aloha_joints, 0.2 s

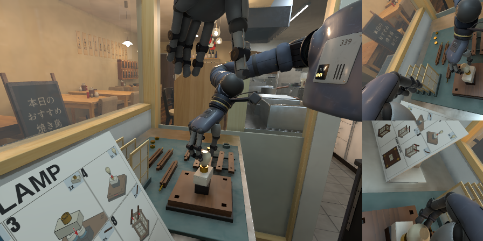R joints 72 31 -95 121 37 -67 64, 434 6 151, -1 0 -100, 81 59 0, 32, tips 15 22 124, 24 69 125, 6 70 125, -10 42 58, -22 41 52. L joints 62 60 -32 116 98 -90 -9, 450 230 387, 0 0 -100, -50 87 0, 96, tips 15 12 123, 21 -106 124, 4 -106 125, -13 -107 122, -28 -104 102. Torso joints 765. Base. Camera 482 520 380, 4 -97 -24, -100 -5 2
[1.087, 1.041, -0.554, 2.018, 1.709, -1.566, -0.149, 1.00, 0.015, 0.012, 0.123, 0.021, -0.106, 0.124, 0.004, -0.106, 0.125, -0.013, -0.107, 0.122, -0.028, -0.104, 0.102, 1.262, 0.536, -1.655, 2.112, 0.652, -1.167, 1.109, 0.33, 0.015, 0.022, 0.124, 0.024, 0.069, 0.125, 0.006, 0.070, 0.125, -0.010, 0.042, 0.058, -0.022, 0.041, 0.052, 0.765, 0.000, 0.000, 0.000]

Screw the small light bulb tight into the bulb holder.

[1.085, 1.042, -0.554, 2.018, 1.708, -1.564, -0.151, 1.00, 0.015, 0.012, 0.123, 0.021, -0.106, 0.124, 0.004, -0.106, 0.125, -0.013, -0.107, 0.122, -0.028, -0.104, 0.102, 1.189, 0.406, -1.614, 2.105, 0.530, -1.549, 1.525, 0.18, 0.016, 0.030, 0.123, 0.023, 0.064, 0.124, 0.006, 0.067, 0.124, -0.010, 0.041, 0.058, -0.021, 0.041, 0.052, 0.765, 0.000, 0.000, 0.000]
